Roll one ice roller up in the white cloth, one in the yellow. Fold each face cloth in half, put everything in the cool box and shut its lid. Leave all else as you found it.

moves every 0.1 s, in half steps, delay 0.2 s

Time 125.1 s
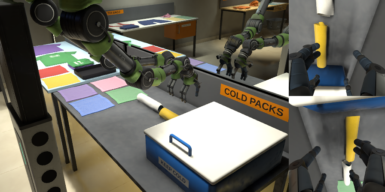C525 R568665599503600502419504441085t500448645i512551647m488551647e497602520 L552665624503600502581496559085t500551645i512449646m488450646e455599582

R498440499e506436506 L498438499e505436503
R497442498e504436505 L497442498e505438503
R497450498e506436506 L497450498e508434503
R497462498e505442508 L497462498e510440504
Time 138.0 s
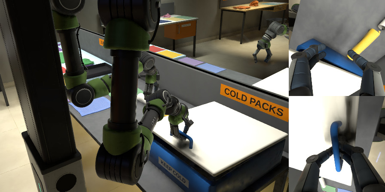C525 R541654481518597514421523443000t500495643i512499644m488499645e489605381 L512648564500600500544500590055t500537645i512464646m488465646e434610499

R498478496
R496486495501500498500
hold
hold
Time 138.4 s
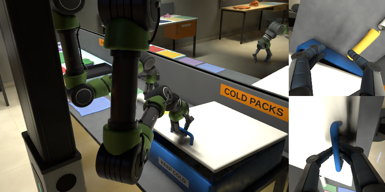C525 R542650481519597514421524443000t500495643i512499644m488498645e489605381 L512648564500600500544500590055t500537645i512464646m488465646e434610499

hold
R497482498501500498500
R498470499502500497500
R502456501503500495500
R503450502504498493500
R505444503504498493500
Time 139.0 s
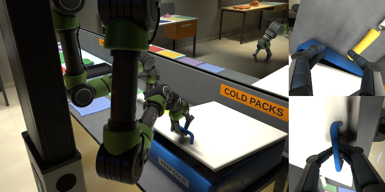C525 R542649482520597514421524443000t500495643i512499644m488498645e489605382 L512648564500600500544500590055t500537645i512464646m488465646e434610499

R507438504504500493500
R509434505504500493500
R512430507
R513428510504500493500t500521488
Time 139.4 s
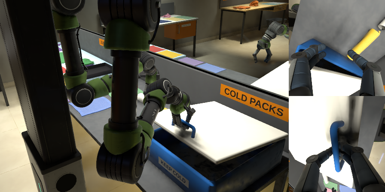C525 R544642483522596516422528443000t500495643i512499644m488498644e490605383 L512648564500600500544500590055t500537645i512464646m488465646e434610499

R514424511m500486492
R516422512506500494500
R518422513
R519420514503500495500
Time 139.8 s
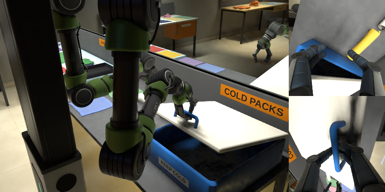C525 R547632485525595518423531444000t500494644i512498644m488498644e490607387 L512648564500600500544500590055t500537645i512464646m488465646e434610499

R521420515503500495500
R521420515
R523422516
R523424516
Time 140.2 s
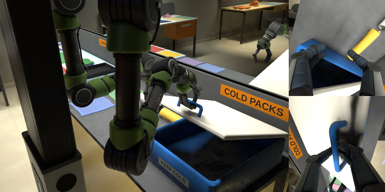C525 R552621488526595519424533444000t500494644i512498644m488498644e492608394 L512648564500600500544500590055t500537645i512464646m488465646e434610499

R523426516
R522430518
R521432515
R519436514
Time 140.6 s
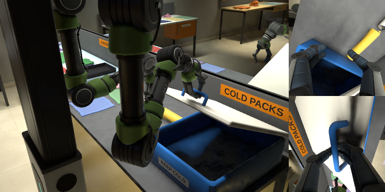C525 R557611492527594520424533445000t500494644i512498644m488498644e496610404 L512648564500600500544500590055t500537645i512464646m488465646e434610499

R518440513501500498500
R514446511
R511452509
R504462505501500498500
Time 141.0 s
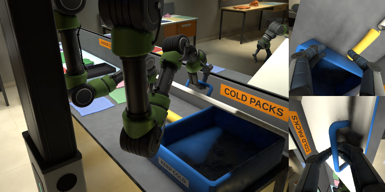C525 R562603495527594519424533444000t500493644i512498644m488498644e501610414 L512648564500600500544500590055t500537645i512464646m488465646e434610499

hold
hold
hold
R490482494
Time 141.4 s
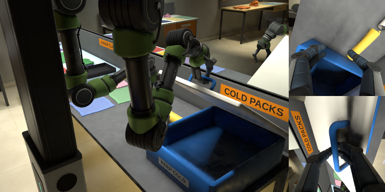C525 R564599497526595519423532444000t500493644i512498644m488498644e504609420 L512648564500600500544500590055t500537645i512464646m488465646e434610499

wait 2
R497476501
R506470506503498499500
R515462514
R522458518502500501500
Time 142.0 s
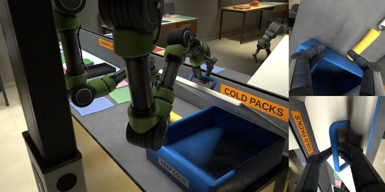C525 R565599498526595519423532444000t500494644i512498644m488498644e505609420 L512648564500600500544500590055t500537645i512464646m488465646e434610499

R526454523499500502500
R531450526 L497498498
R534448528498500503500
R536444529498500503500
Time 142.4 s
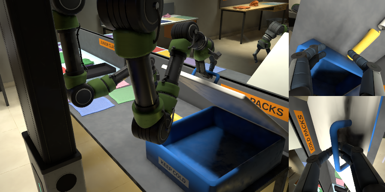C525 R569594501525595519423531444000t500495644i512498644m488498645e509608427 L512648564500600500544500590055t500537645i512464646m488465646e434610499

R539442528497500505500
R541442532494500506500
R545442534493500508500
R546442535492500509500
